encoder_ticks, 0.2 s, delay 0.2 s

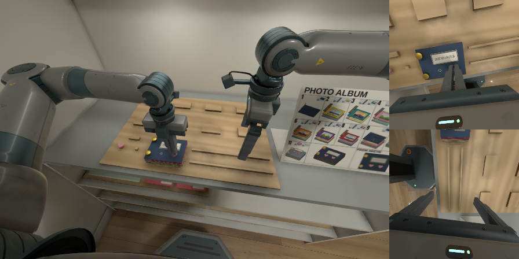R joints 105 32 -88 126 -74 90 13, 447 -101 167, 1 0 -100, 99 -14 1, 128. L joints 90 40 -87 134 92 -89 92, 431 140 71, 0 -5 -100, -3 -100 5, 5. Torso joints 601. Base. Head 9 47. Camera 134 12 525, 67 10 -73, 15 -99 0
3248,2412,1041,3486,1203,3074,2191,128,3076,2504,1054,3576,3092,1033,3099,5,601,0,0,2048,2146,2582

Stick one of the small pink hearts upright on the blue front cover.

3248,2412,1041,3486,1203,3074,2191,128,3066,2504,1048,3576,3078,1037,3099,7,601,0,0,2048,2146,2582
